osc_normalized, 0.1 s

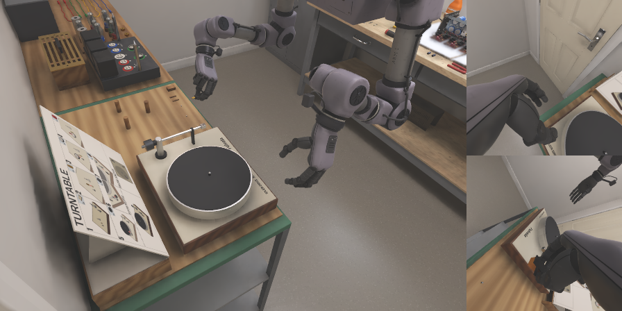R 391 -188 1045, 51 2 -86, 0 100 3, 11, tips 15 33 124, 22 60 125, 5 60 125, -12 43 55, -28 40 51. L 389 305 1141, 39 -49 -78, -23 -87 43, 52, tips 15 -13 124, 24 -81 125, 5 -81 125, -14 -81 122, -35 -80 110. Base. Camera 774 658 1697, -37 -58 -72, -86 51 4

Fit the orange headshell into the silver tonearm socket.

[0.000, 0.000, 0.000, 0.000, 0.000, 0.000, 1.00, 0.000, 0.000, 0.000, 0.000, 0.000, 0.000, 0.000, 0.000, 0.000, 0.000, 0.000, 0.000, 0.000, 0.000, 0.000, 0.000, 0.000, 0.000, 0.000, 0.000, 0.000, -0.09, 0.000, 0.000, 0.000, 0.000, 0.000, 0.000, 0.000, 0.000, 0.000, 0.000, 0.000, 0.000, 0.000, 0.000, 0.000, -0.006, 0.010, 0.003]
